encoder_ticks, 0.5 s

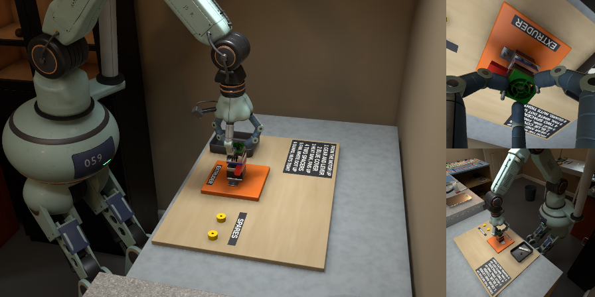R joints -16 26 104 -3 40 -96, 457 138 116, 2 2 -100, -40 92 1, 39, tips 0 -25 133, 26 11 133, -26 11 133. Torso joints 251. Base. Camera 1110 -698 717, -56 67 -49, 78 63 -3
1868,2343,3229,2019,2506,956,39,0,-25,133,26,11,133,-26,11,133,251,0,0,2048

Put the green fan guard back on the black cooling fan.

1868,2342,3229,2019,2508,956,44,0,-29,133,29,13,133,-29,13,133,251,0,0,2048
